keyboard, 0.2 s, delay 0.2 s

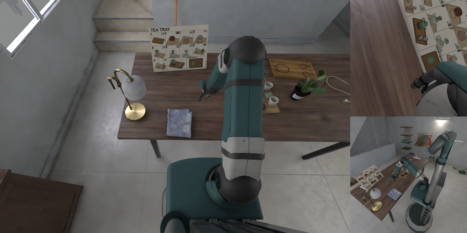R 197 772 638, 32 93 16, -39 -2 92, 72, tips 15 -12 123, 15 105 124, 6 44 75. Base. Head 0 60. Camera 848, 0 87 50, 100 0 0

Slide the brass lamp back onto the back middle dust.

> a45 s18 i1 q7 l1
